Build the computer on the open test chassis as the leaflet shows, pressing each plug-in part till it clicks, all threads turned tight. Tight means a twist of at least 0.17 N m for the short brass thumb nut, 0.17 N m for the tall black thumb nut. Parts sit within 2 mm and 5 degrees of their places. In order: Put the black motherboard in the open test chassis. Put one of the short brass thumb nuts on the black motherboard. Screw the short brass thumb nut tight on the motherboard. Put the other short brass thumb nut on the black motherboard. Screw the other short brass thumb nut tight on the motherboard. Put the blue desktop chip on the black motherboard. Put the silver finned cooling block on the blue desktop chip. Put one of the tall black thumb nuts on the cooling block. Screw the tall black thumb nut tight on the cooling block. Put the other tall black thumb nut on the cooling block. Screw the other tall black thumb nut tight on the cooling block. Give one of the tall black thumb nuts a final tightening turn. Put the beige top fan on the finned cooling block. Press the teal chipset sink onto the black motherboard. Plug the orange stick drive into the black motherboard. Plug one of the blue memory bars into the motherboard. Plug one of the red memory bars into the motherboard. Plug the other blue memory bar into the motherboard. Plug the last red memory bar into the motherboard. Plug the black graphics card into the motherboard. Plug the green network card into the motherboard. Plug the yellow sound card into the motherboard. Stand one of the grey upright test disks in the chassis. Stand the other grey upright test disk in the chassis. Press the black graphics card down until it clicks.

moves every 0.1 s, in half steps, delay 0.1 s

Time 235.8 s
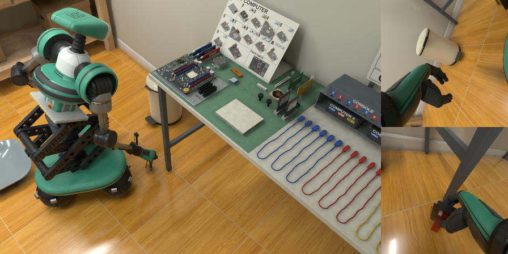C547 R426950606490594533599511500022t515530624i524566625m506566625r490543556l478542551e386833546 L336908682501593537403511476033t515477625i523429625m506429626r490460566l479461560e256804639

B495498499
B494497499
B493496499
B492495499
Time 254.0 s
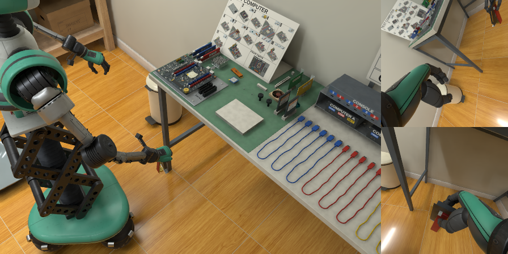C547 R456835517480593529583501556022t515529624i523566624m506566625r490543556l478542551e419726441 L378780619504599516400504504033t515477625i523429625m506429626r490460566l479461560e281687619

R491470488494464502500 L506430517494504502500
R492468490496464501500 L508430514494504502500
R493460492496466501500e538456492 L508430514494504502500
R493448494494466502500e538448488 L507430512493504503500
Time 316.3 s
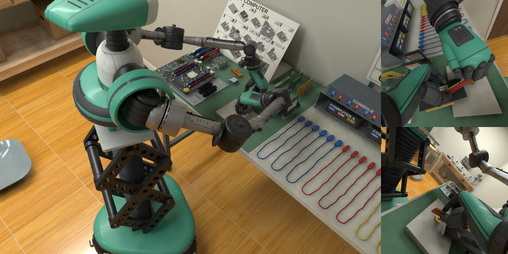C547 R547756515477595521417469547000t514541624i516556625m507545563r490542556l478542551e529699435 L561752533467594492420477556014t515474625i515432626m507457574r490460566l479461559e478701572

L517462511
L505452524502498495500
L487448539503496492500
L462446557505494485500
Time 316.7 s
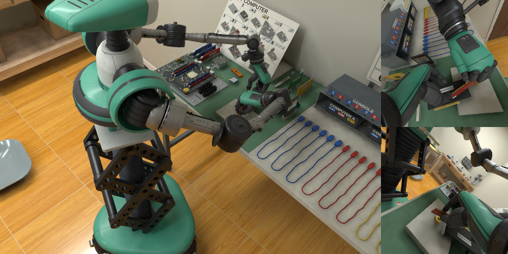C547 R547756515477595521417469547000t513542624i516556625m507545563r490542556l478542551e529699435 L563744536469595493419478555014t515474625i515432626m507457574r490460566l479461559e477698576

L440448568506492481500
Rt506525489r500501499 L429450572506490481500
R498496501 L427448572506490481500e408494584
R500490500 L429450572506492481500e407486576
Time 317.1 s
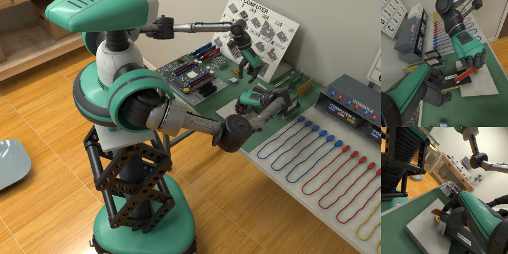C547 R547756515477595521417469547000t514541624i516556625m507545563r490543556l478542551e529699435 L549732551485599496413488548014t515474625i515432626m507457574r490460566l479461559e460699594

R502478499 L430452569506492483500
R499464498499500498500e508480486 L439458559505494485500
R499454498497504497500 L450464549504494488500
R496456495494508496500 L466476534503496490500
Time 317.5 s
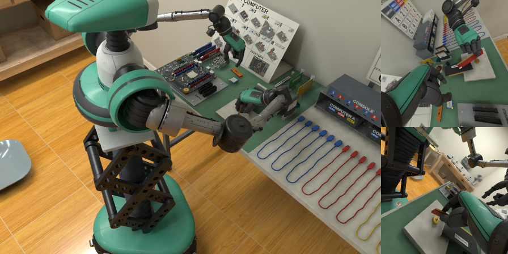C547 R547751515478595521417470547000t514541624i516556625m507545563r490543556l478542551e530696432 L538725563496600499410497544014t515474625i515432626m507457574r490460566l479461559e442696605

R495464491491512493500 L478486521502498495500
R494472489488516492500 L491494510
R494476489486518490500 L497496503500500500500
R494478489486518490500
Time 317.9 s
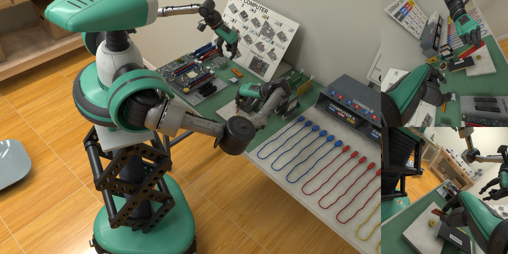C547 R546744513486598514421480558000t514541624i516556625m507545563r490543556l478542551e530692425 L535722567499600500409499542014t515474625i515432626m507457574r490460566l479461559e438695607

R495478491488516490500
R493478492488516492500
R492478490486516492500
R494480489486516490500t507525488i504477489 L500500500
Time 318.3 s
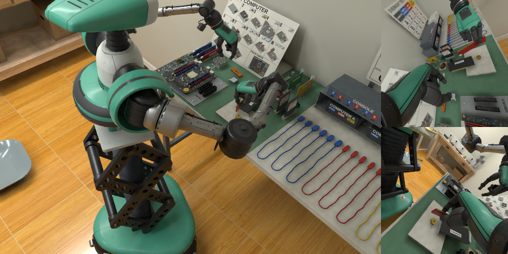C547 R545740511493599508427489568000t514541624i516556625m507545563r490543556l478542551e530688420 L534722567499600500409499542014t515474625i515432626m507457574r490460566l479461559e437695607

R495480491488516490500
R495486493491512493500
R496490495494508496500e501482491
hold
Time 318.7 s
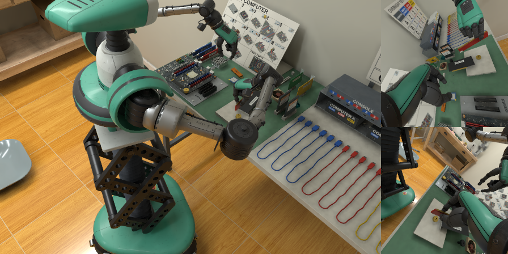C547 R544737509499600500434500575000t514542624i518556625m507545563r490543556l478542551e530684417 L535722567499600500409499542014t515474625i515432626m507457574r490460566l479461559e438695607

R500496500
hold
hold
Lt500501500i500499500m500500501
Lt499509501i500489502m499500511
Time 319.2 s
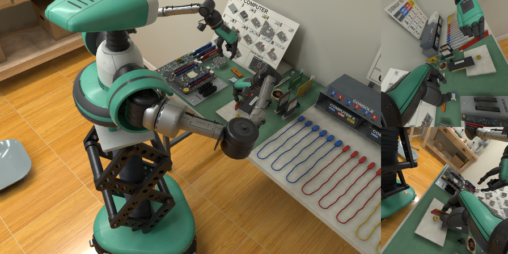C547 R544736509499600499434500575000t514542624i518556625m507545563r490543556l478542551e530683417 L535722567499600500409499542014t515474625i515432626m507457574r490460566l479461559e438695607

Rt507524489 Lt499522502i501477502m498485535
Lt500532499i504469499m498458547
Lt501529497i507475497m499446538
Li507485497m502453517
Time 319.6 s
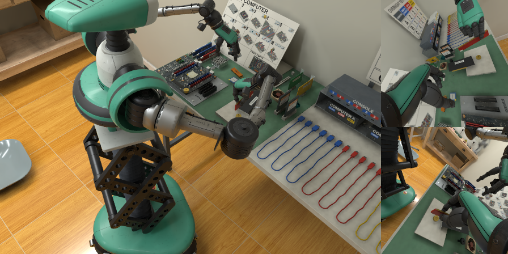C547 R544736509499600499434500575000t515542624i518556625m507545563r490543556l478542551e530683417 L535722567499600500409499542087t515507624i520398625m504412625r490460566l479461559e438695607

Lm502473502
Li502498499m501488499
hold
Lm500498500
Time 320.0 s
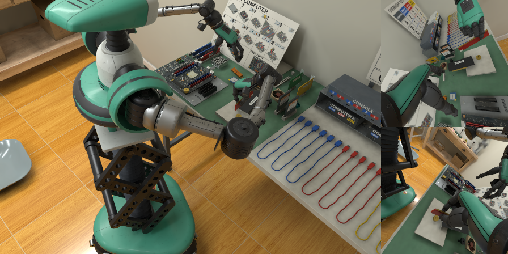C547 R544736509499600499434500575000t515542624i518556625m507545563r490543556l478542551e530683417 L535722567499600500409499542096t515512623i523397625m506394625r490460566l479461559e438695607

hold
hold
Rt508524489
hold
hold
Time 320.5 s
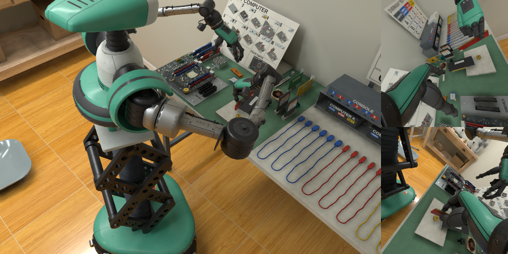C547 R544736509499600499434500575000t515542624i518556625m507545563r490543556l478542551e530683417 L535722567499600500409499542096t515512623i523399626m506394625r490460566l479461559e438695607

hold
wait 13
Rt509524489
hold
hold
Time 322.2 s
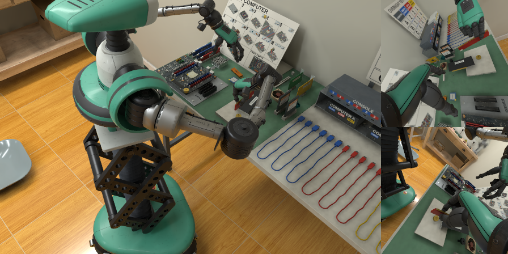C547 R544736509499600499434500575000t517542624i518556625m507545563r490543556l478542551e530683417 L535722567499600500409499542096t515512623i523399626m506394625r490460566l479461559e438695607

hold
hold
hold
hold
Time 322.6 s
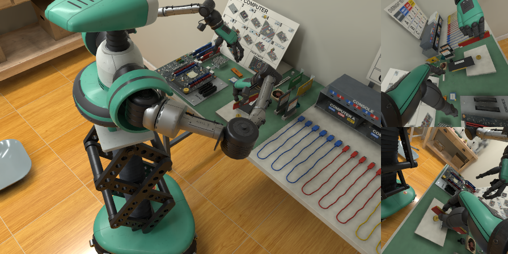C547 R544736509499600499434500575000t519541624i518556625m507545563r490543556l478542551e530683417 L535722567499600500409499542096t515512623i523399626m506394625r490460566l479461559e438695607

Rt504525489i503476488
hold
hold
hold
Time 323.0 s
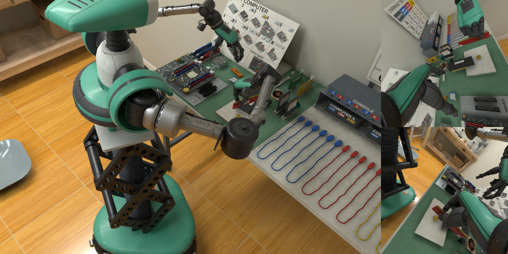C547 R544736509499600499434500575000t518541624i516556625m507545563r490543556l478542551e530683417 L535722567499600500409499542096t515512623i523399626m506394625r490460566l479461559e438695607

Ri505477489
hold
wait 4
Rt503525489
hold
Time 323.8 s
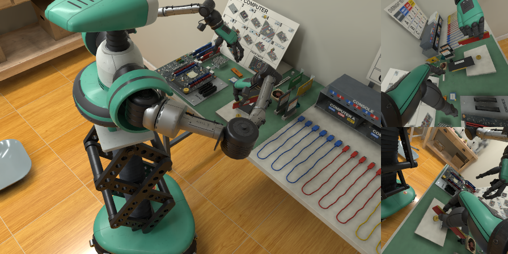C547 R544736509499600499434500575000t518541624i516556625m507545563r490543556l478542551e530683417 L535722567499600500409499542096t515512623i523399626m506394625r490460566l479461559e438695607

hold
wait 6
Rt503525489i505476489
hold
hold
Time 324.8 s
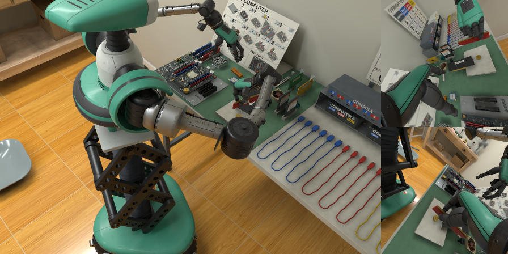C547 R544736509499600499434500575000t517541624i516556625m507545563r490543556l478542551e530683417 L535722567499600500409499542096t515512623i523399626m506394625r490460566l479461559e438695607

hold
Rt502524489i505475488
hold
hold
